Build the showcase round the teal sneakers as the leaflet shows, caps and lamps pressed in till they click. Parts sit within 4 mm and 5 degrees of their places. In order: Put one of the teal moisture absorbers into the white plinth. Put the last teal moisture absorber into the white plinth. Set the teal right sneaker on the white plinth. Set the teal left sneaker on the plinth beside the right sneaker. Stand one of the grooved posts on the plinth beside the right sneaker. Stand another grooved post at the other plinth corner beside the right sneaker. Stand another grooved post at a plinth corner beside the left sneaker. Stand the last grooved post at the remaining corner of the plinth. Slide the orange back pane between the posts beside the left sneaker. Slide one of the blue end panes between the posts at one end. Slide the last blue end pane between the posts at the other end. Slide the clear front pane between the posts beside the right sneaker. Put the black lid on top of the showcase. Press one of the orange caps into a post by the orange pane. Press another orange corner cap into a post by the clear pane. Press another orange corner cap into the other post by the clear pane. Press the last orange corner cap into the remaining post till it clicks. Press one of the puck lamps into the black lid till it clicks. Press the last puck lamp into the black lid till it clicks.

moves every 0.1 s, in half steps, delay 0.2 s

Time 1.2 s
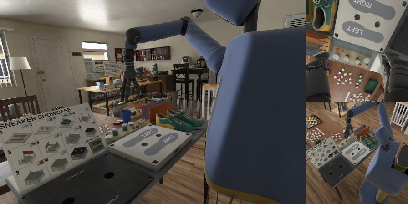C513 R462550504501600500463500407152t500408677i515590678m485590678e556439556

R501498496
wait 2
R502498498e497498506
Re495494507
Re493492509
Re492492511
Re490488511
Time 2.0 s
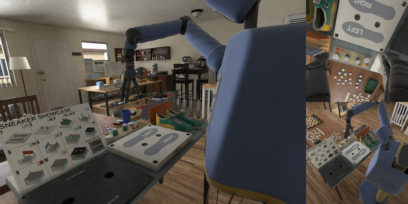C513 R463550504501600500463500407152t500408677i515590678m485590678e555437557

Re490486511
Re488484511
Re488482511
Re488482513
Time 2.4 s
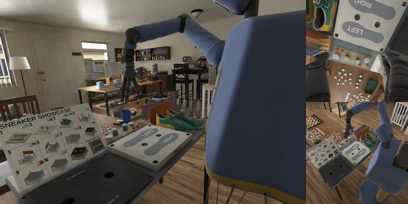C513 R462550504501600500463500407152t500408677i515590678m485590678e552433558

R501500496e486484512
Re486484512
Re488482511
Re488482511
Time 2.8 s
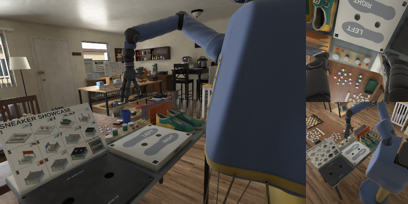C513 R462550504501600500463500407152t500408677i515590678m485590678e549428560

R500496498e488482511
Re488484511
Re489486509
R503496496e491488509
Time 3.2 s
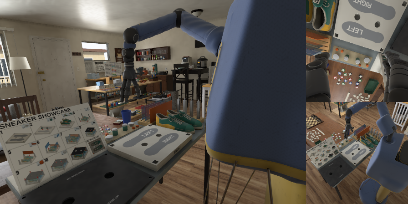C513 R462550504501600500463500407152t500408677i515590678m485590678e546424561

Re493490509
Re495492507
hold
R500494498e497498506
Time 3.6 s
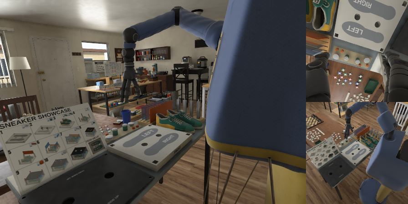C513 R463550504501600500463500407152t500408677i515590678m485590678e544420562

R500494498
hold
hold
hold
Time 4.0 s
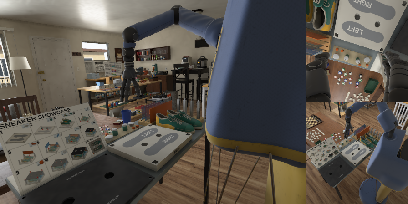C513 R462550504501600500463500407152t500408677i515590678m485590678e543419562

hold
hold
B499501498
B492504488
B481510471
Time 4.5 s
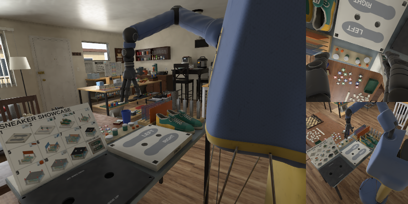C513 R463550505501600499462500407152t500408677i515590678m485590678e544419562

B471516455
B463521443
R505494493 B459524436
B459524436
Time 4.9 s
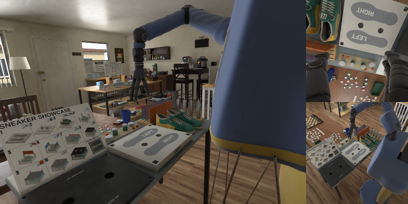C513 R486549509501600499452500412152t500408677i515590678m485590678e574419556

B462522441
B470516453
B480510469
B490505486
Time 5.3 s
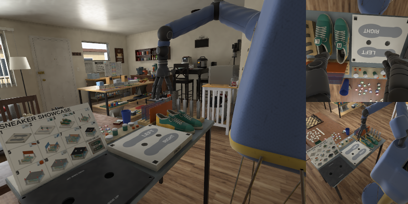C513 R519549509500600499438500422152t500408677i515590678m485590678e612420542

hold
hold
hold
hold
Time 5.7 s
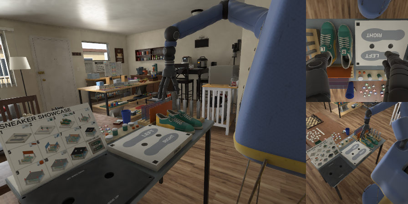C513 R523550510501600499436500423152t500408677i515590678m485590678e618420540

R480496501t500505500i500495500m500495500e486530512 B500500500
R448502511500498500500t500512500i500488500m500488500e462542515
R423518520500496500500i500489500m500489500e435534505
R408530524502494500500t500510499i500490499m500490499e418524497
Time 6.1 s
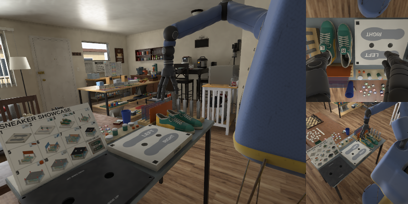C513 R518550511500600499436500423148t500414677i515584679m485584679e615424541

R402538525502494500500t500507499i500490499m500490499e410524492
R402540525502496502500t500507500i500489500m500489500e411528490
R404544523502496502500t500506500i500488500m500488500e415532488
R408544524502496502500t500507500i500487500m500487500e415536486
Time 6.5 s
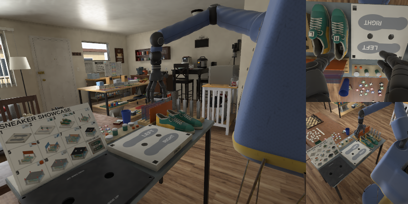C513 R498558517501600499439500421122t500425676i515570678m485570678e595428539

R406546525502494502500t500507500i500488500m500488500e413542484
R406548525t500508500i500488500m500488500e416542480
R406550525503496505500t500508500i500488500m500488500e414544476
R406550525503494505500t500509500i500488500m500488500e414554476
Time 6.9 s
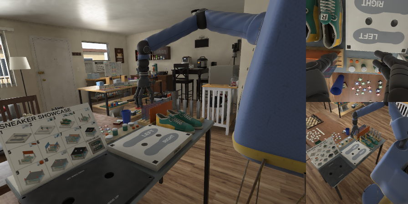C513 R478569523501600499442500419100t500434677i515556678m485556678e576435535

R406550525t500509500i500488500m500488500e420576481
R410554524502496502500t500510500i500488500m500488500e420582477
R412558524502494502500t500510500i500488500m500488500
R414558523t500511500i500495500m500495500
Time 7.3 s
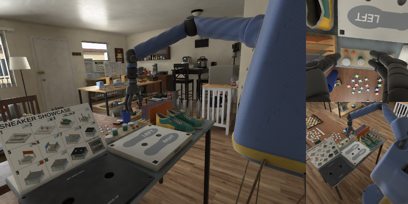C513 R458580528501600499445500417074t500445677i515542678m485542678e558449529

R429554518504496503500t500512500i500495500m500495500
R448550513t500512500i500498500m500498500
R473544506t500501500i500499500m500499500
R494538501t500506499i500493499m500493499
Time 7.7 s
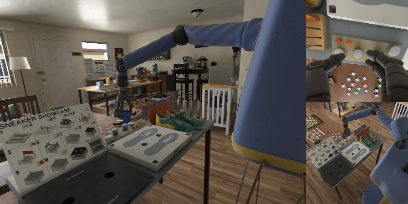C513 R442593533501600499447500415053t500459677i515534678m485534678e543461521

R502522500t500504500i500499500m500499500
R502506498t500506499i500496499m500496499
R501500496t500513497i500493498m500493498
Rt500501500i500502500m500502500
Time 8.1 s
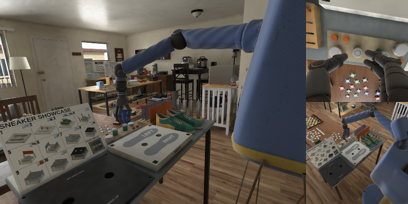C513 R441599533500600500447500415045t500464676i515531678m485531678e541465521

Ri500504501m500504501
Rt500495502
hold
hold
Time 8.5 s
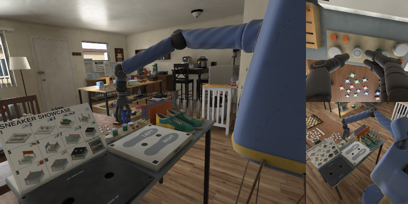C513 R441599533500600500447500415045t500465676i515533678m485533678e541465521

hold
hold
R501494496
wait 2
R503498496
hold
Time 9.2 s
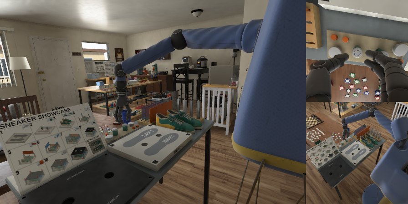C513 R441598533500600500447500415045t500465677i515533678m485533678e542465521

hold
R503508496
R506520497
R506526497
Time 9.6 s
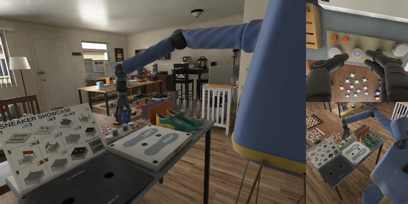C513 R442599533500600500447500415045t500465677i515533678m485533678e542465521

R502524498
R500522498e494536499
R501520496e499540504
R503512496
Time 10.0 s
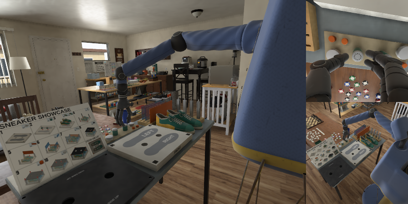C513 R442605533500600500447500415045t500465677i515533678m485533678e542470522

hold
hold
hold
Rt500504500i500497500m500497500
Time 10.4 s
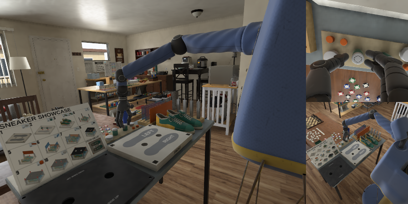C513 R442607533500600500447500415045t500465677i515533678m485533678e542472522

Rt500505500i500495500m500495500
Rt500505500
Rt500505500i500495500m500495500
Rt500505500i500495500m500495500
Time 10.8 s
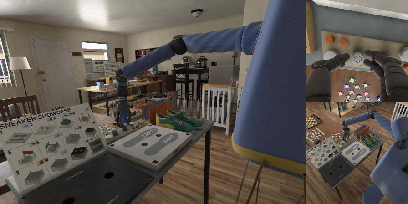C513 R442607533500600500447500415037t500469677i515529678m485529678e542472522

Rt500505500i500495500m500495500
Rt500505500i500495500m500495500
Rt500500499i500495500m500501500
Rt500507498i500496499m500495499
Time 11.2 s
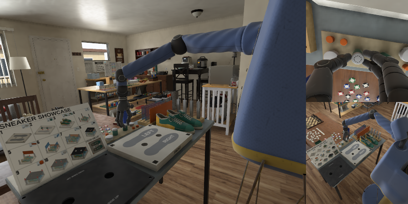C513 R442607533500600500447500415029t500474677i515525678m485525678e542472522

Rt500514495i500491497m500490497
R500496498t500516494i500490496m500488496
R501478496t500513495i500491496
R503456490t500513496i500491497m500488496
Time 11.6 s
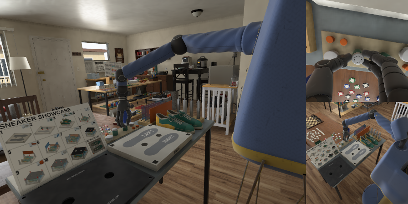C513 R442607533500600500447500415025t500476676i515523678m485525678e542472522

R517446468500498500500
R532454440500496500500
R545464419500494500500e528470518
R548472414500494500500t500516494i500489496m500486495e526472516
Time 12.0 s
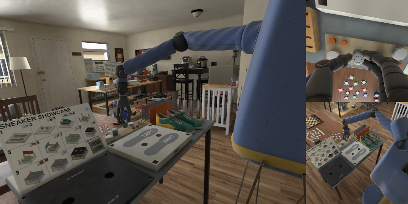C513 R446598527499600500449500414025t500476676i515523677m485525678e547466525

R549478410498494500500t500518493i500487496m500484495
R549480406498494498500t500519493i500486496m500483495
R549482408498494498500
R549484408498492498500e511488506
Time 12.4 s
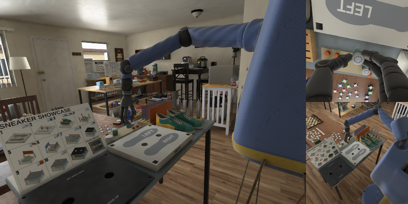C513 R456593508499600501453500412025t500476676i515522677m485524678e553460529

R549488408498492498500m500483494e508488503
R550488404498494500500e504492501
R549490406498494500500e502498500
R549492408498494498500e496500497
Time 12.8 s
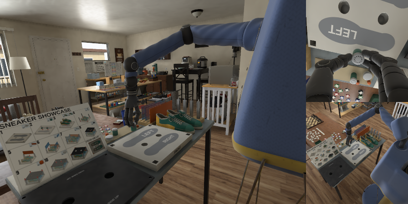C513 R467591489499600501457500410024t500476676i515522678m485524678e556456530

R549496408498494498500e491502495
R549502408500494498500e485508492
R541510425500494498500e488514496
R530520446e485522494
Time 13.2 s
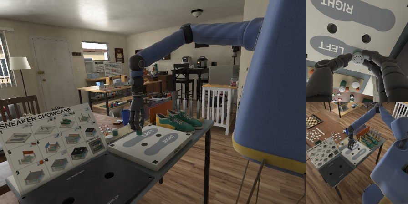C513 R477590470499600501461500408024t500476676i515522678m485524678e554456529

R516528472498498500500e492522499
R506532489
R501522496
R498508498
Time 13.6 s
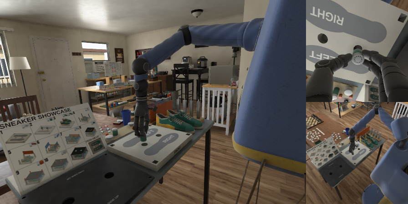C513 R481596463499600500463500407024t500476676i515522678m485524678e552459528

R500500498
hold
hold
hold
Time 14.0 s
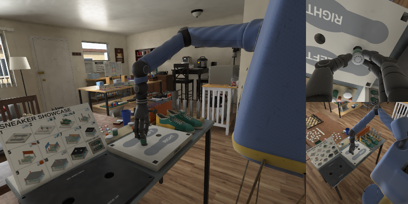C513 R481597463499600500463500407024t500476676i515522678m485524678e552461528

hold
R507504495500500502500
R513512494499500506500
R511516493
R505516497
R501510496
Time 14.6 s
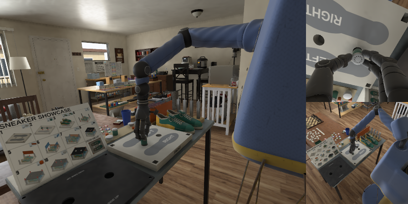C513 R483599462497600499463498407024t500476676i515522678m485524678e554463530

hold
hold
hold
R500508498
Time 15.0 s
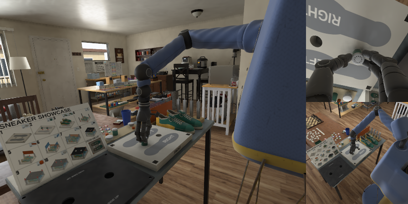C513 R483601462497600499463498407024t500476676i515522678m485524678e553464530

R500518498
R501524496
R498520498
R500510498
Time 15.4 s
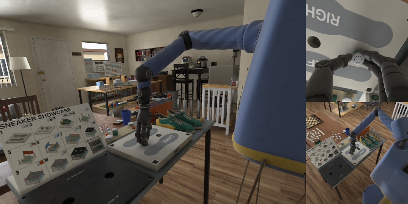C513 R483605462497600499463498407024t500476676i515522678m485524678e553467530

Rm500484495
hold
hold
Rt500509497i500493498m500492498
Rt500499500i500499500m500499500
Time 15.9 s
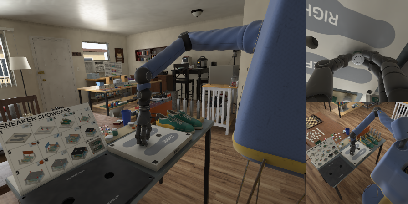C513 R483606462497600499463498407024t500477676i515522678m485525678e552468529

Rt500498500i500501500m500501500
Rt500497500i500503500m500502500
Rt500497500i500504500m500504499
Rt500492500i500510500m500508499
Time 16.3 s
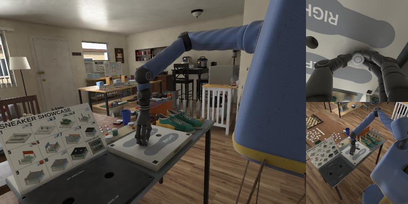C513 R483606462497600499463498407027t500475676i515523678m485526679e552468529

Rt500489501i500512501m500509500
R500502498t500488501i500512501m500505500
Rt500489501i500509500m500501500
Rt500492502i500507501
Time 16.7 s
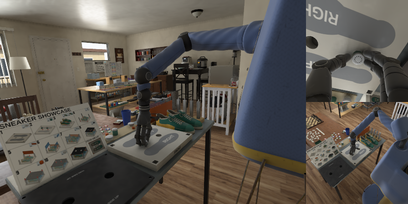C513 R483606462497600499463498407041t500469675i515531677m485534678e552468529

R502490498i500504500
R502466498t500503500i500496500m500497499e510474503
R486448510t500513497i500489498m500492498
R461446533t500520495i500484497m500487497
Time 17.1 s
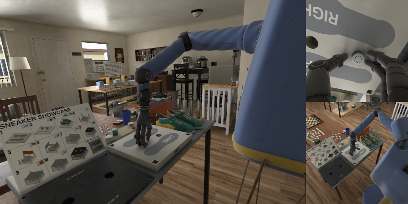C513 R483605462497600499463498407053t500460677i515538678m485534678e553465530

R440458552t500501500i500500501m500501500
R426468567500500498500t500493502m500506502e493484493
R421476572e482486485
R421480574e478492483
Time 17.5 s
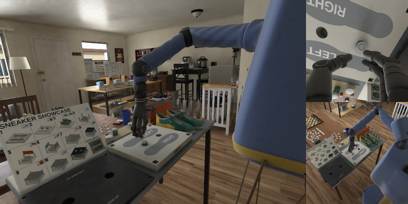C513 R473595471497600499463498407032t500473674i515528677m485527676e553460529

R421484574502500498500e472500480
R421486574m500501500e469504478
R419488574e463504473
R421492574502500500500
